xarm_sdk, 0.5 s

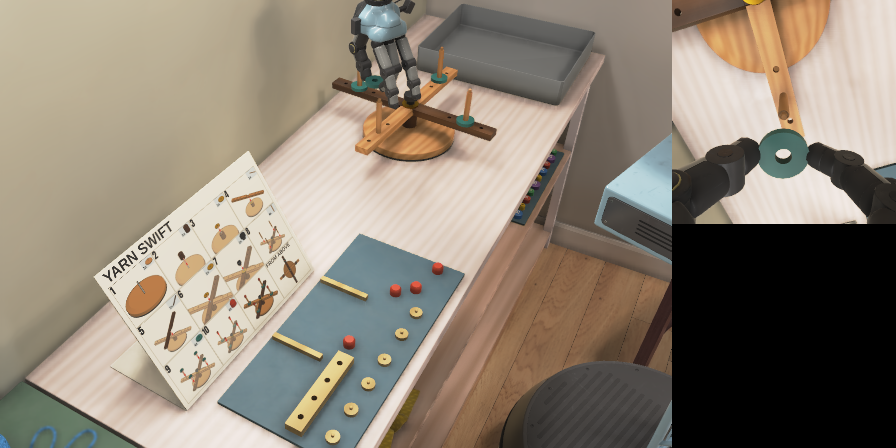R 773 122 240, 0 0 -100, -99 10 0, 35, tips 0 -31 175, 30 98 175, 0 28 177, -30 95 176. Base. Camera -171 1125 1006, 55 -52 -65, -69 -73 -1
arm.set_servo_cartesian([773.3, 122.1, 240.1, 179.9, 0.1, -95.9])
arm.set_gripper_position(198)
arm.move_thumb(0.0, -31.0, 175.2)
arm.move_index(30.3, 98.2, 175.5)
arm.move_middle(0.0, 27.7, 177.2)
arm.move_ring(-30.3, 95.1, 176.1)
base.move(0.0, 0.0, 0.0)

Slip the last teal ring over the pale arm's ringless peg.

arm.set_servo_cartesian([772.3, 107.2, 200.1, 178.6, -0.3, -95.8])
arm.set_gripper_position(114)
arm.move_thumb(0.0, -20.5, 172.4)
arm.move_index(30.3, 98.1, 175.5)
arm.move_middle(0.0, 12.7, 172.9)
arm.move_ring(-30.3, 94.8, 176.3)
